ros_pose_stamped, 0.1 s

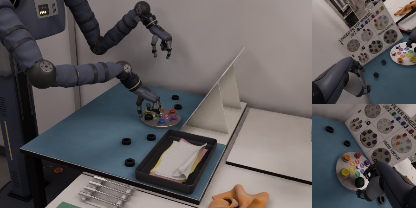R 536 58 42, 0 0 -100, 88 48 0, 30, tips 15 15 125, 15 78 125, 6 43 74, -10 41 65, -21 39 59. L 475 327 209, 0 0 -100, -100 -1 0, 27, tips 15 -18 125, 15 -76 126, 6 -43 74, -10 -40 66, -22 -39 59. Base. Camera 1059 -1116 670, -35 84 -41, 92 40 2
right_pose: {position: {x: 0.5357, y: 0.0577, z: 0.0417}, orientation: {x: 0.509, y: 0.861, z: 0.000, w: 0.001}}
right_gripper: {position: 0.0302}
right_thumb: {thumb_x: 0.0147, thumb_y: 0.0154, thumb_z: 0.1247}
right_index: {index_x: 0.0149, index_y: 0.0778, index_z: 0.1253}
right_middle: {middle_x: 0.0061, middle_y: 0.0434, middle_z: 0.0739}
right_ring: {ring_x: -0.0101, ring_y: 0.0406, ring_z: 0.0647}
right_little: {little_x: -0.0213, little_y: 0.0385, little_z: 0.0588}
left_pose: {position: {x: 0.4750, y: 0.3266, z: 0.2092}, orientation: {x: -0.712, y: 0.702, z: 0.000, w: 0.000}}
left_gripper: {position: 0.0267}
left_thumb: {thumb_x: 0.0149, thumb_y: -0.0179, thumb_z: 0.1245}
left_index: {index_x: 0.0148, index_y: -0.0759, index_z: 0.1256}
left_middle: {middle_x: 0.0059, middle_y: -0.0433, middle_z: 0.0739}
left_ring: {ring_x: -0.0099, ring_y: -0.0404, ring_z: 0.0660}
left_little: {little_x: -0.0215, little_y: -0.0387, little_z: 0.0595}
base: {forward: 0.0000, left: 0.0000, turn_left: 0.000}

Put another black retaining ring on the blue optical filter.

right_pose: {position: {x: 0.5364, y: 0.0576, z: 0.0505}, orientation: {x: 0.509, y: 0.861, z: -0.001, w: 0.001}}
right_gripper: {position: 0.0300}
right_thumb: {thumb_x: 0.0148, thumb_y: 0.0155, thumb_z: 0.1247}
right_middle: {middle_x: 0.0064, middle_y: 0.0432, middle_z: 0.0737}
right_ring: {ring_x: -0.0101, ring_y: 0.0406, ring_z: 0.0659}
right_little: {little_x: -0.0209, little_y: 0.0386, little_z: 0.0587}
left_pose: {position: {x: 0.4748, y: 0.3264, z: 0.2090}, orientation: {x: -0.712, y: 0.702, z: 0.000, w: 0.000}}
left_gripper: {position: 0.0266}
left_thumb: {thumb_x: 0.0150, thumb_y: -0.0182, thumb_z: 0.1244}
left_index: {index_x: 0.0147, index_y: -0.0757, index_z: 0.1256}
left_middle: {middle_x: 0.0059, middle_y: -0.0435, middle_z: 0.0742}
left_ring: {ring_x: -0.0100, ring_y: -0.0405, ring_z: 0.0651}
left_little: {little_x: -0.0212, little_y: -0.0385, little_z: 0.0595}
base: {forward: -0.0001, left: 0.0000, turn_left: 0.000}
